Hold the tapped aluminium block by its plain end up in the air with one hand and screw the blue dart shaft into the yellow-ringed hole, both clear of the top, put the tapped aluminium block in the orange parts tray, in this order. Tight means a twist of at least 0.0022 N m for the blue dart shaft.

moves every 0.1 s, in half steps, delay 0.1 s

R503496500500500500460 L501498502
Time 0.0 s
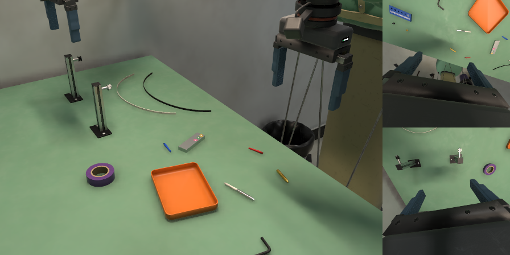C532 R424578480500600500564500423110e459561596 L550582406500600500436500577110e664536352

R502496490497500500460e496494483
R505496475496500501460e489480478
R507496441492500499460e478458463
R511494403486500499473e471444443 L503498500
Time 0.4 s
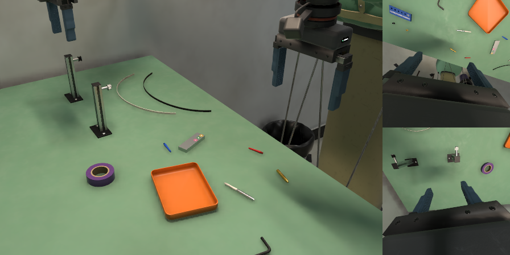C532 R425578476500600498564499423059e458559595 L550582406500600500436500577110e664536352

R511492376480500499500e479464418
R516492369477502498500
R533510386482516497500 L503496500
R558534415489540494500
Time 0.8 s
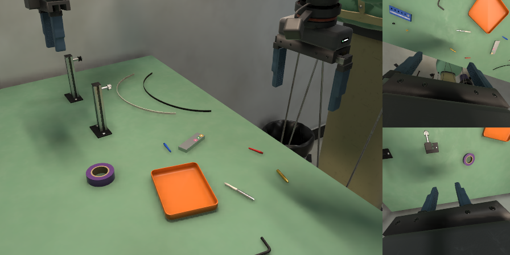C532 R427578452501599486563488423042e455552582 L550582405500600500436500577110e664536352

R579558457498560491500 L503496503
R590570493504572489500
R594576516506578489500e533572498
R593580522509580489500e537576500
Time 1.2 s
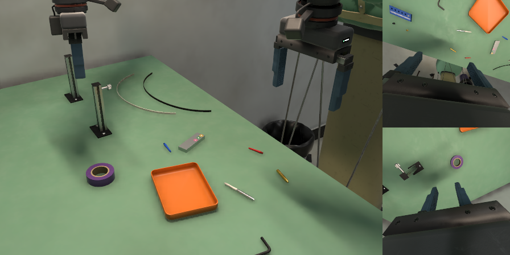C532 R443590444501599485523485404042e458561575 L551582405500600500436500577110e664536352

R595582523511582491500e540576494 L500498503
R593580522509582492500
R595580523510582494500
R593578522510580494500
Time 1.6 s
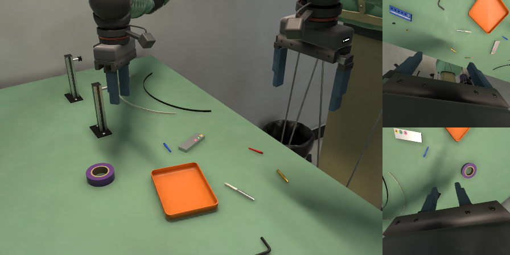C532 R462607449500600491466492406042e466576577 L551582405500600500436500577110e664536352

R589578520509578495500
R588584522509576498500e538554498
R572582519507564499500e531540499
R550572515506544500500
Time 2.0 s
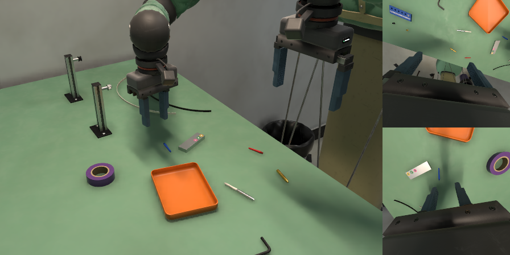C532 R480624453500600498422499437042e475590578 L551582405500600500436500577110e664536352

R529558509503526500500
R512540505
R503520503
hold
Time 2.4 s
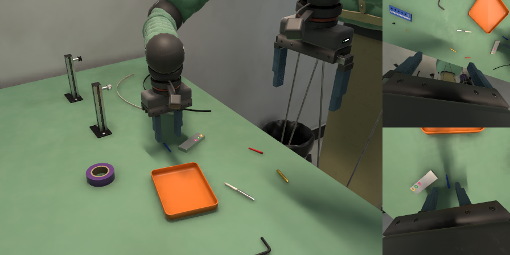C532 R486636454500600500413500451042e480595579 L551582405500600500436500577110e664536352

hold
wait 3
R500494503
hold
hold
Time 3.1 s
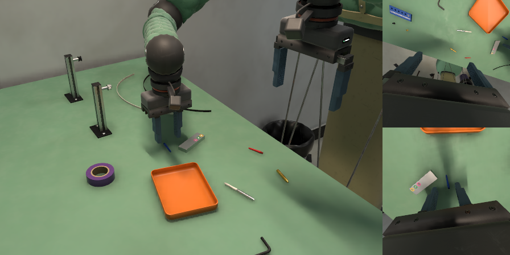C532 R485635454500600500413500451042e480595579 L551582405500600500436500577110e664536352

R501498504
hold
R500498503500500500478
R497502503500502500500
R495506504
R497508505499502498500
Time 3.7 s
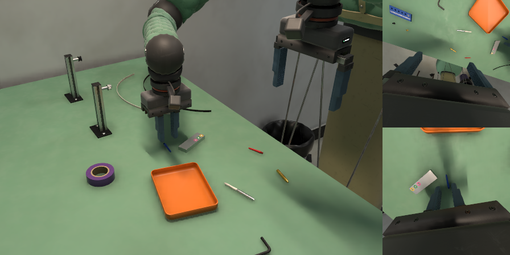C532 R485636454500600500413500451020e480595579 L551582405500600500436500577110e664536352

R498506504499502498500
R497508503500504500500
R497508503
R498508504500502500500
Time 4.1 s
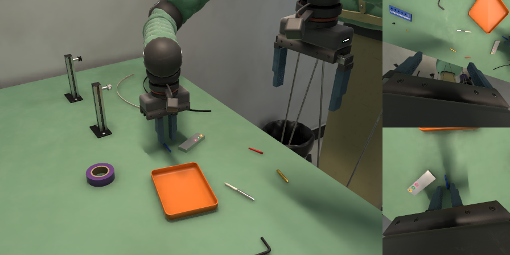C532 R485638454500600500412500453020e480596580 L551582405500600500436500577110e664536352

R498508504
R498508504
R498508504
R500506503
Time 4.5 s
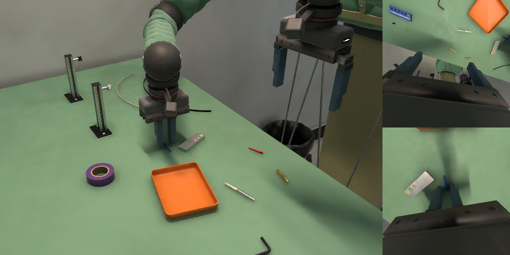C532 R484640454500600500412500453020e480596580 L551582405500600500436500577110e664536352

R501506502
R501506502
R500504503
R500504503
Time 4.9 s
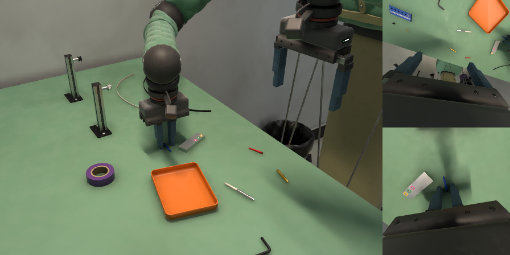C532 R484642454500600500412500453020e481596581 L551582405500600500436500577110e664536352

R500498503
hold
hold
hold
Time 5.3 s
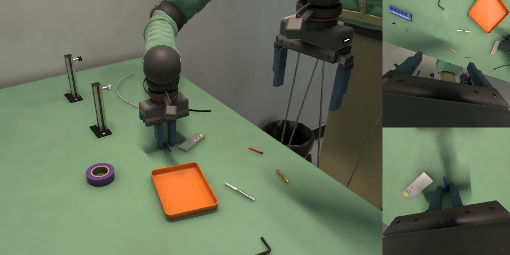C532 R484642454500600500412500453020e481596581 L551582405500600500436500577110e664536352

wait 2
R500498503500502500480
hold
R501496502
hold
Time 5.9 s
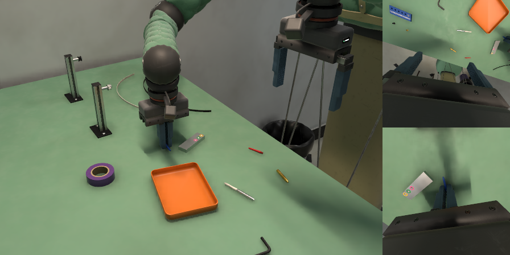C532 R484642455500600500411500454005e481596581 L551582405500600500436500577110e664536352

hold
R500498503
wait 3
R501482502 L488498508501496504460
R502464499497496497500 L472498514504490510460
R502434487494486487500 L444498525507480520460
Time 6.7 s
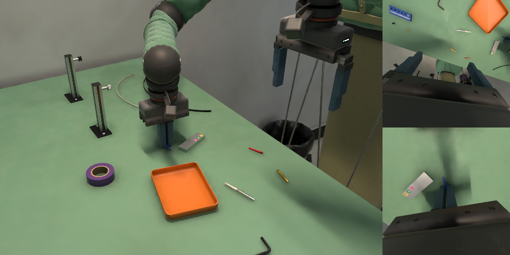C532 R484641454500600500411500454005e481596580 L550582406499600500435499576110e664537352

R506414476492476475500 L423498533511472528460
R508412464487466466500 L409500539513470534460
R510428457481462460500e496494459 L407500539516468534464
R512438455477460459500e503502458 L410498536519468534500
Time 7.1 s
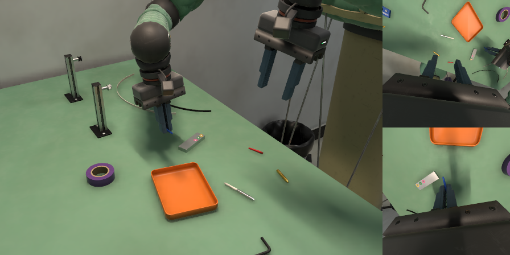C532 R485626450515599496420509441005e477592577 L536582411482598506425482564032e658542353

R513436454473460460500e505504454 L409498539520468535500
R512436455471462461500 L411498538522470534500
R512436453469464461500 L409498539523472533500e463554522
R510436454466466464500 L410504536522474528500
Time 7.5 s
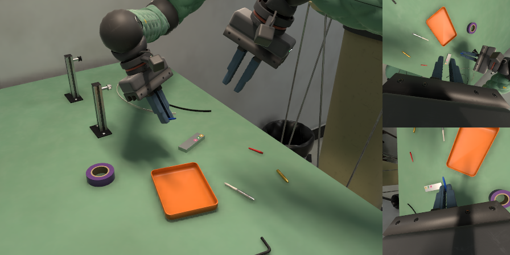C532 R487614440544589488444517419005e477592570 L517582418458590512420457542016e652552357

R509436455463468463500 L415514534520478525500
R508444464468474469500 L431522528514484519500
R506454471473480475500 L449524521509490513500
R505466482481486485500 L468520512
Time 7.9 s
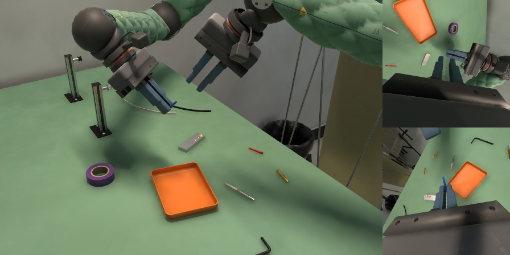C532 R489602431568571481467507406005e480593561 L500585424442580516424439523016e644563362

R505478490486492491500 L484512509
R503488497493496495500 L495504504
L500500503
hold
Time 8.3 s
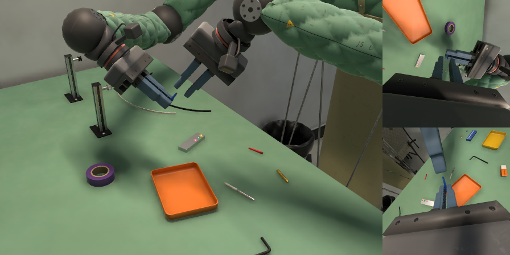C532 R489597428575563479474499403005e481594557 L496589426439578516425437521016e641566364

hold
hold
hold
L501496504
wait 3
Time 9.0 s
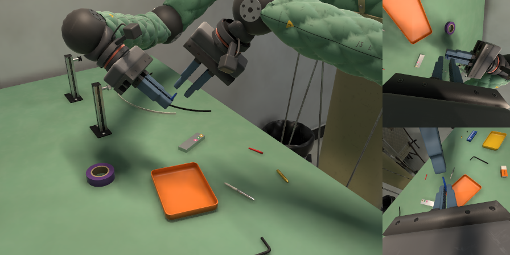C532 R489597428575563480474500403005e481594557 L496589426439578516425437521016e641567364

L497500503
L493506504
L488514508
L485518508
L485516508
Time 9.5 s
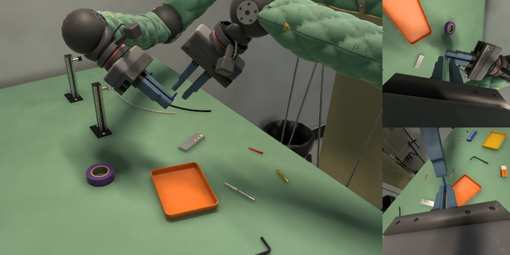C532 R489597428575563480474500403005e481594557 L494590426439578516425437521016e640568365

L488512505e481504506
L494506505
L495502504
hold
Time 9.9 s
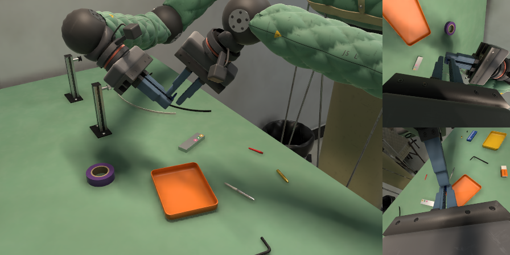C532 R489597428575563480474500403005e481594557 L491594427439578516425437521016e638569365

hold
L503498503500500500484
hold
hold
hold
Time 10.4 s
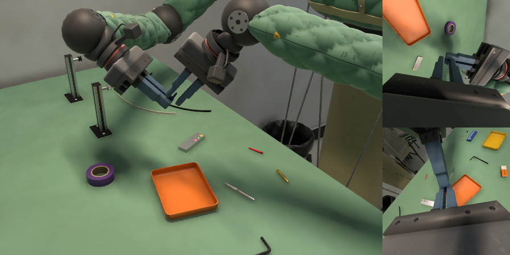C532 R489597428575563480474500403005e481594557 L491594427439578516425437521015e638569366

hold
hold
R501498502500500500515
hold
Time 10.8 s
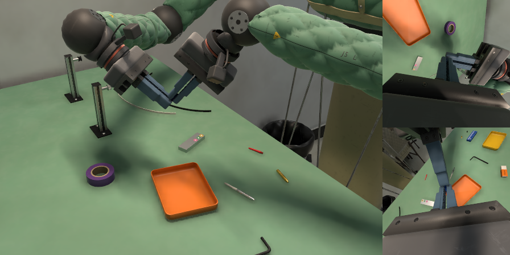C532 R489597428575563480474500403005e481594557 L491594427439578516425437520003e638569366

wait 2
L501496502
R500498503 L504492502
R497502503 L508488501
R495504504 L513484499
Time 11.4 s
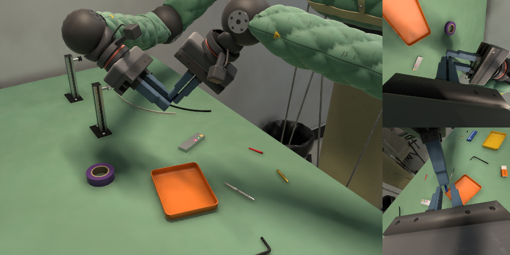C532 R489597428575563480474500403020e481594557 L491594427439578516425437521003e638569366

R494506505 L514480498
R491508505 L517476498
R491514511500492503526 L521476490
R491522524501476507500e480472489 L523482480
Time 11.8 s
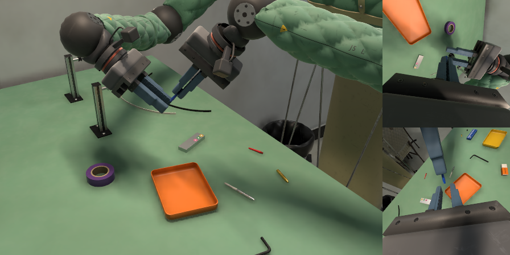C532 R488599428575563480474500403020e481594558 L494590427439578516425437520003e640567364

R499530535501460510500e455442488 L525486471502498499500
R511540543499446511500e441418487 L530488461504498499500
R524544546499436511500e441410475 L533488455509496498500
R527544546501434507500e449410462 L534488454514492495500
